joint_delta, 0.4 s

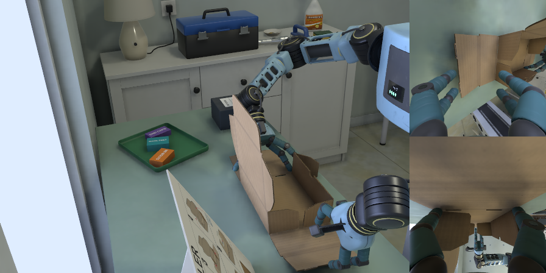R joints 56 65 -74 109 -63 50 25, 433 -121 26, 3 77 -64, -100 4 0, 112, tips 18 -68 129, 19 67 130, -19 85 119, -19 -96 111. L joints 86 74 -94 105 -61 67 -72, 445 232 69, -1 -57 -82, -7 -82 57, 71, tips 19 43 129, 19 -44 131, -19 -44 131, -19 43 129. Torso joints 612. Base. Camera 840 806 661, -22 -86 -46, -96 27 -6

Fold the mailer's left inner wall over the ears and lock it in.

R497497497499496494499500t501500500i500498501m500500499r500504504 L496475451522483445525499t500500500i500501498m500501499r500500500 B500500500
